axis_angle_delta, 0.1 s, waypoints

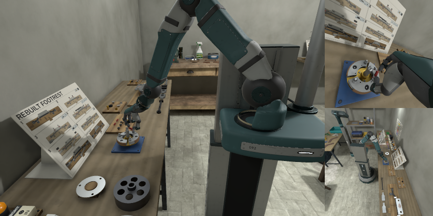R -84 -499 77, 11 -6 -99, -46 -89 0, 13, tips 17 27 107, 17 66 108, 6 44 64. Base. Camera 644 -170 508, -90 -21 -39, -22 98 -4

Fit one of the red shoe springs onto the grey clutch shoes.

position: 0.5 0.1 3.9; rotation: 0.06 0.51 0.86 5.3; gripper: 0.0; thumb: 0.0 0.5 -0.2; index: 0.1 -0.6 -0.3; middle: 0.0 0.1 -0.1
base: 0.1 0.0 0.0
